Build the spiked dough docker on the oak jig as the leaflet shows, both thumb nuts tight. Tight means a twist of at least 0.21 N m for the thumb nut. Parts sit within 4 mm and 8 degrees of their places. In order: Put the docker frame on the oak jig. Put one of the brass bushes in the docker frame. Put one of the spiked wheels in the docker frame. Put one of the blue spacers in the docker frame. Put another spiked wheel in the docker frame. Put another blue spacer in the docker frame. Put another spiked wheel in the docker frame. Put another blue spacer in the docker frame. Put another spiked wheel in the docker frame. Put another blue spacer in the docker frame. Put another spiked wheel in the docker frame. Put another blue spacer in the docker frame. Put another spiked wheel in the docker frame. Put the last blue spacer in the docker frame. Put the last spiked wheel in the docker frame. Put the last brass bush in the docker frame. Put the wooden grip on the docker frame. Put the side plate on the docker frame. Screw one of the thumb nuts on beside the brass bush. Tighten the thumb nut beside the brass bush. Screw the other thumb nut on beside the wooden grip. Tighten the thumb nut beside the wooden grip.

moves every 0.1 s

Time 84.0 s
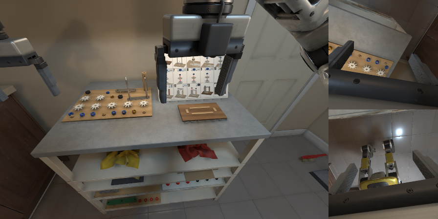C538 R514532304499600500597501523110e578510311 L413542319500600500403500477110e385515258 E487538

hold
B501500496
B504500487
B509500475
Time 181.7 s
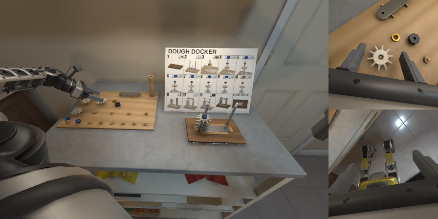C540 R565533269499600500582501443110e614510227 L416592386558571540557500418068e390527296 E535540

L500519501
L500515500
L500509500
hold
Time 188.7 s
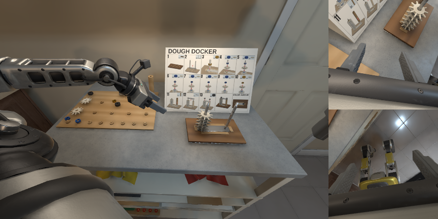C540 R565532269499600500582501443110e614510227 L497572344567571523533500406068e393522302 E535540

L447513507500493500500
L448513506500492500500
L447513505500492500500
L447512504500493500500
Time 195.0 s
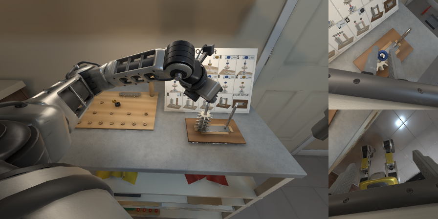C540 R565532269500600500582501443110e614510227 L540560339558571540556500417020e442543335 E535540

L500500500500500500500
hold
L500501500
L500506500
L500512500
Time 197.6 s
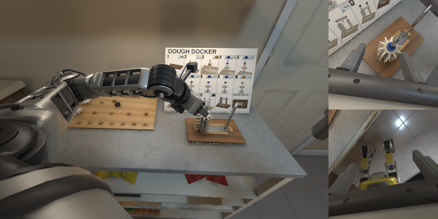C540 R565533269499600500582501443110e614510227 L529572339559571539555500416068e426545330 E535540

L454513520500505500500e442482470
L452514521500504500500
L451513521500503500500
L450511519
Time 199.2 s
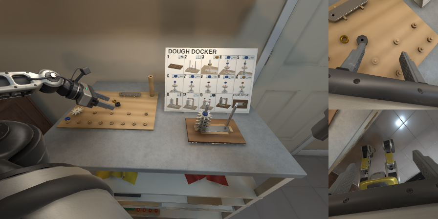C540 R565533269499600500582501443110e614510227 L439584363558570540557500418068e383522275 E535540

L446503504
L446504503500500500500
L447504503500501500500
L448504503
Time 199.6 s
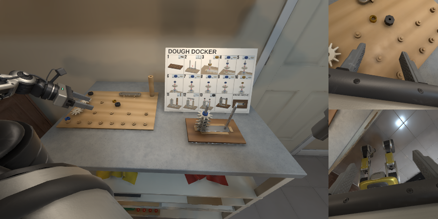C540 R565533269499600500582501443110e614510227 L412586364558570541557500418068e383527273 E535540

L452506503
L464508502500501500500e501511509
L477509501
L489506501
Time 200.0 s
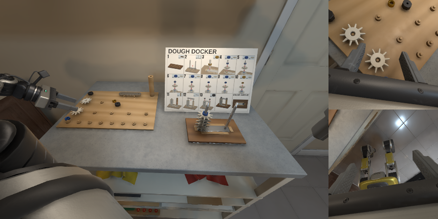C540 R565532269499600500582501443110e614510227 L395589365559570540556500417068e383531276 E535540

hold
hold
hold
L500509500
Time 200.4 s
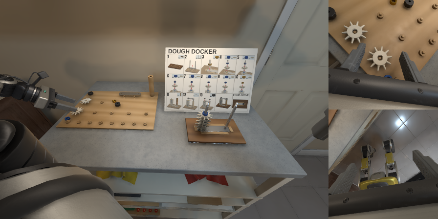C540 R565532269499600500582501443110e614510227 L395589365559570540556500417068e383531277 E535540

L500518501
L500519501
L500515500
L500508500
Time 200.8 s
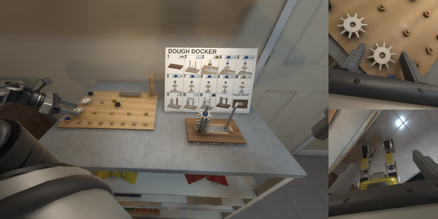C540 R565532269499600500582501443110e614510227 L395597365559570540556500417068e383533279 E535540

L500503500
hold
hold
L500500500500500501481
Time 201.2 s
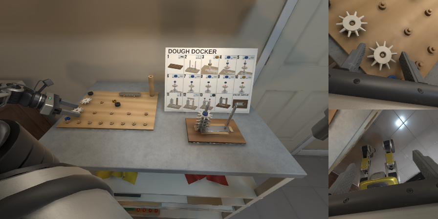C540 R565532269499600500582501443110e614510227 L395597365559571540556500417068e384533279 E535540

hold
hold
hold
L500498500
L501489500500500500493
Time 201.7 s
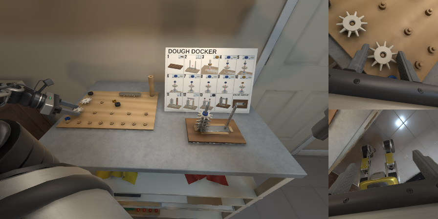C540 R565532269499600500582501443110e614510227 L395597365558571540556501417055e383533279 E535540

L504480499500500500504
L516479498499501500500
L531481497500502499500
L543484496500503499500
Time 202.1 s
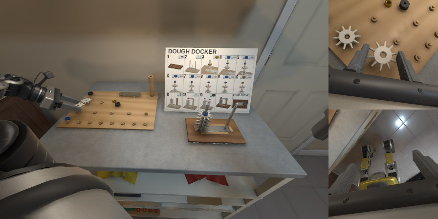C540 R565532269500600500582501443110e614510227 L402589365559571539555500417055e383529275 E535540

L549485495500503500500e499492492
L551487495500503500500e500492496
L551487494500503499500e500493498
L552487494500503499500
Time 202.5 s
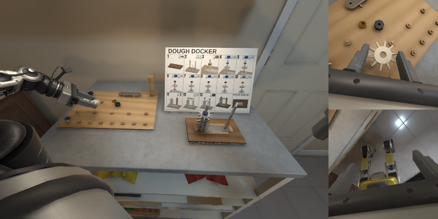C540 R565533269500600500582501443110e614510227 L424583362560571536551500414055e383525273 E535540

L552487494
L551488493500502500500
L551487493
L551486493500501500500
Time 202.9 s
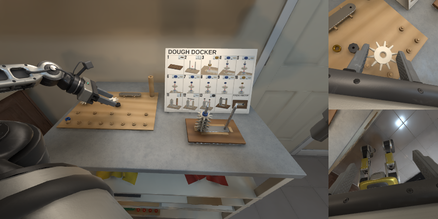C540 R565533269500600500582500443110e614510227 L444578360561571535549500413055e384521277 E535540

L551486492
L550486492e506497520
L550485492
L550485491
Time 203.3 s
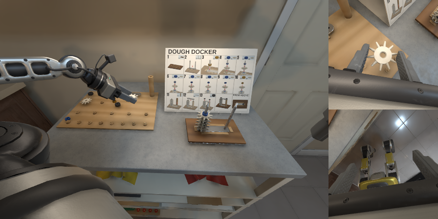C540 R565533269500600500582501443110e614510227 L470571356561571534549501413055e387518286 E535540

L550487490
L550487490
L550488490500499499500
L550489489500498499500
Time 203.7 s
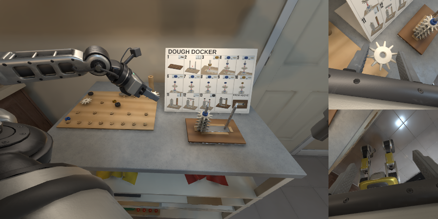C540 R565533269500600500582501443110e614510227 L493565352561571535549500413055e393525302 E535540

L550489488500498500500
L550490488500497500500
L551492487e553528543
L551492486500497499500
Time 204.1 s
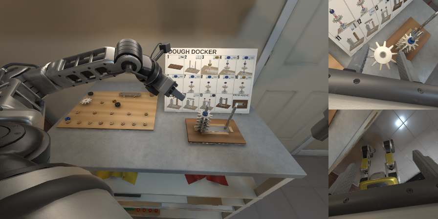C540 R565533269500600500582500443110e614510227 L515561346560571537552500414055e412540322 E535540

L550493485500497500500
L547497485500497500500
L542500486500498500500
L529505490500498500500
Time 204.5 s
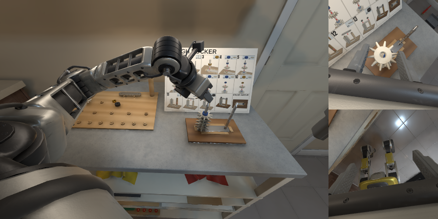C540 R565532269500600500582501443110e614510227 L534559341559571539555500417055e438546334 E535540

L516510495
L506508498
hold
L500500499
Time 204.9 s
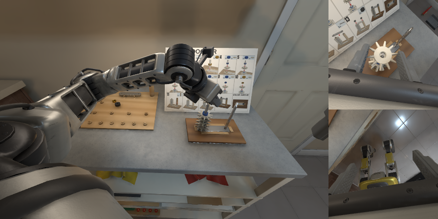C540 R565532269500600500582501443110e614510227 L540561339558571540557500418055e443547334 E535540

hold
L500501500
L500506500
L500511499
L500513499
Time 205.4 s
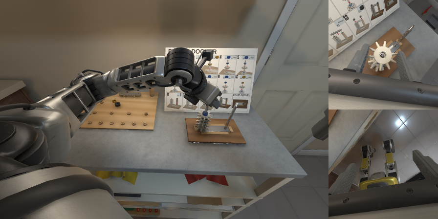C540 R565532269499600500582501443110e614510227 L540564338558571540556500417055e442549334 E535540

L500514500
L500517500
L500520500
L500517500
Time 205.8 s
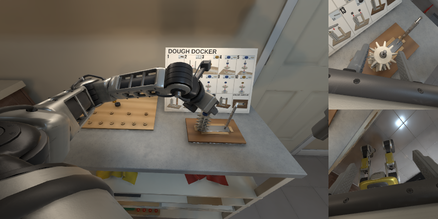C540 R565532269499600500582501443110e614510227 L540571338558571540557500418055e441552333 E535540

L500513500
L500507500
L500502500
hold
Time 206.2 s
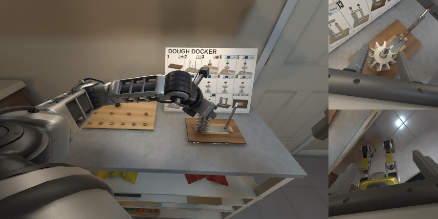C540 R565532269499600500582501443110e614510227 L540575339558571540557500417055e440554332 E535540

hold
L500500500500500500514
L500500500500500500513
hold
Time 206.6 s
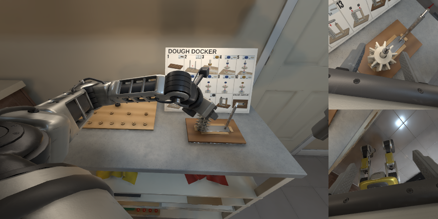C540 R565532269499600500582501443110e614510227 L540575338558571540556500417068e440554332 E535540

hold
L497495498
L491486494
L481482495500503500500
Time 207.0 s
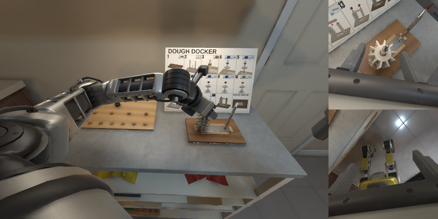C540 R565532269499600500582501443110e614510227 L538572337558571540556500417068e439552332 E535540

L468484499499508501500e459480492
L458491505498512502500e444476483
L454500510498515503500e440474475
L452505512498515504500
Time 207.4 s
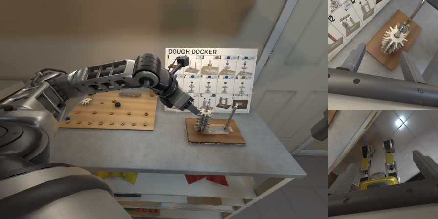C540 R565533269499600500582501443110e614510227 L521568339562573528542500409068e417543325 E535540

L451505513499514503500
L451506511499514503500
L450507509499513503500
L450507507499512503500
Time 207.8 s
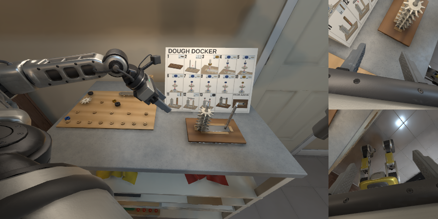C540 R565532269499600500582501443110e614510227 L499571344563576514522500403068e398531309 E535540

L450507506500511503500
L450507505500510503500
L449508504499509503500
L449508504500508503500
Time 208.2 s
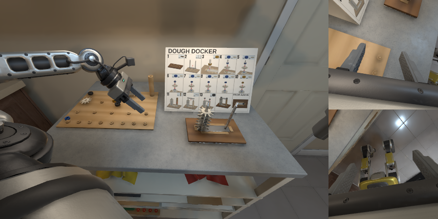C540 R565532269499600500582501443110e614510227 L476574346561579505508500400068e390521295 E535540

L449508504500508503500
L450508503500509503500
L450508503500509503500
L449508504500509503500
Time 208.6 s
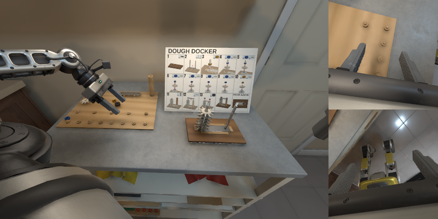C540 R565532269499600500582501443110e614510227 L457577347559581498497500400068e387517287 E535540

L449509504500509503500
L449509503500509503500
L449508503500509503500
L449508504501509502500
